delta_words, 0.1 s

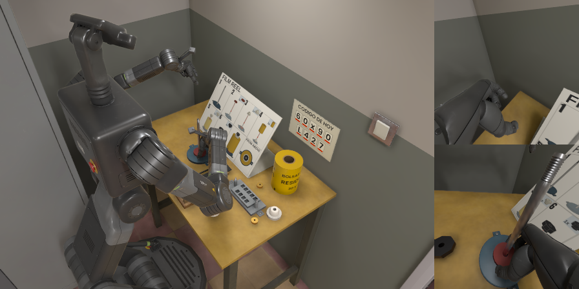R -81 1068 1129, -37 93 2, 7 1 100, 35, tips 15 12 125, 14 79 125, 6 45 62, -10 43 56, -22 42 51. L -102 870 1424, 50 87 4, 8 0 -100, 36, tips 15 -12 125, 16 -83 125, 6 -44 74, -10 -40 66, -22 -39 60. Base. Camera 1097, 0 67 74, 100 0 0

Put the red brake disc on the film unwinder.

R down 2 tipaway 0 close 15t500509499i502490499m500500500r500500500l501499500 L right 0 tipaway 0t500500500i500500500m500500500r500500500l500500500 B500500500
